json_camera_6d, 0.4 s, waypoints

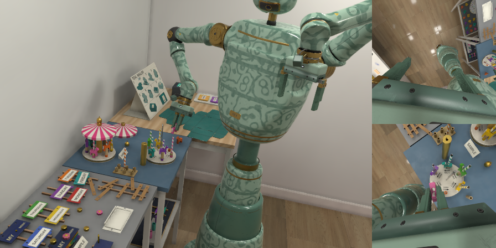R -53 16 1791, -33 94 3, -83 -31 45, 13. L 338 -75 1091, -11 90 42, -65 -38 66, 110. Base. Camera 948, 11 -90 -42
{"right": {"position": [-0.053, 0.016, 1.791], "rotation": [-0.438, -0.124, -0.891, -0.835, -0.312, 0.454], "gripper": 0.013}, "left": {"position": [0.338, -0.075, 1.091], "rotation": [-0.755, 0.203, -0.624, -0.647, -0.382, 0.659], "gripper": 0.110}, "base": [0.000, 0.000, 0.000]}

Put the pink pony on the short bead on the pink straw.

{"right": {"position": [-0.046, 0.014, 1.813], "rotation": [-0.240, -0.057, -0.969, -0.943, -0.225, 0.247], "gripper": 0.009}, "left": {"position": [0.337, -0.075, 1.091], "rotation": [-0.755, 0.203, -0.624, -0.647, -0.382, 0.659], "gripper": 0.110}, "base": [0.000, 0.000, 0.000]}
